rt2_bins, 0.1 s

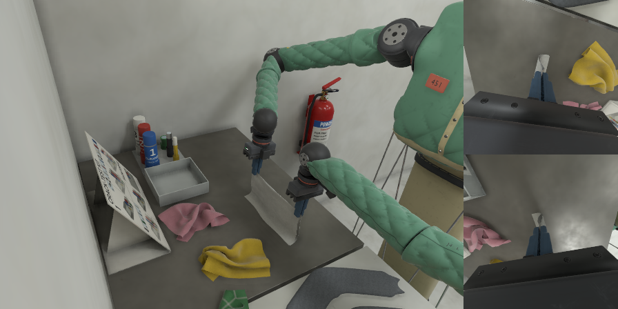R 568 -361 116, 9 0 -100, -100 3 -9, 2. L 573 -106 118, 9 0 -100, 100 -3 9, 2. Base. Camera 1175 442 838, -44 -71 -55, -86 51 3

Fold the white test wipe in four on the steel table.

0 122 128 123 128 122 128 255 121 128 123 128 122 128 243 128 128 128
